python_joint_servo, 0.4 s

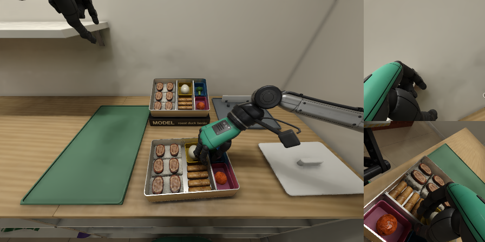R joints 91 62 -83 124 116 -64 -47, 352 -87 60, -4 3 -100, -22 97 4, 15, tips 15 32 125, 23 61 125, 6 62 126, -9 40 66, -21 39 59. L joints 132 69 -87 124 57 -71 60, 534 217 365, 59 1 -81, -81 0 -59, 26, tips 15 -19 125, 15 -75 125, 7 -43 74, -10 -41 66, -21 -39 60. Torso joints 223. Base. Head 0 34. Camera 154 -1 399, 74 -1 -67, -1 -100 0
right.servo_j([1.581, 1.086, -1.451, 2.162, 2.021, -1.120, -0.823])
right.gripper.move(0.015)
right.move_thumb(0.015, 0.032, 0.125)
right.move_index(0.023, 0.061, 0.125)
right.move_middle(0.006, 0.062, 0.126)
right.move_ring(-0.009, 0.040, 0.066)
right.move_little(-0.021, 0.039, 0.059)
left.servo_j([2.297, 1.196, -1.522, 2.156, 0.997, -1.235, 1.053])
left.gripper.move(0.026)
left.move_thumb(0.015, -0.019, 0.125)
left.move_index(0.015, -0.075, 0.125)
left.move_middle(0.007, -0.043, 0.074)
left.move_ring(-0.010, -0.041, 0.066)
left.move_little(-0.021, -0.039, 0.060)
torso.move(0.223)
base.move(0.000, 0.000, 0.000)
head.move(-0.006, 0.591)

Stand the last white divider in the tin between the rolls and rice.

right.servo_j([1.657, 1.083, -1.412, 2.146, 2.034, -1.181, -0.715])
right.gripper.move(0.017)
right.move_thumb(0.015, 0.031, 0.125)
right.move_index(0.023, 0.063, 0.125)
right.move_middle(0.006, 0.064, 0.126)
right.move_ring(-0.010, 0.040, 0.065)
left.servo_j([2.296, 1.194, -1.522, 2.156, 0.996, -1.235, 1.054])
left.move_thumb(0.015, -0.018, 0.125)
left.move_index(0.015, -0.074, 0.125)
left.move_ring(-0.010, -0.041, 0.065)
head.move(-0.005, 0.590)
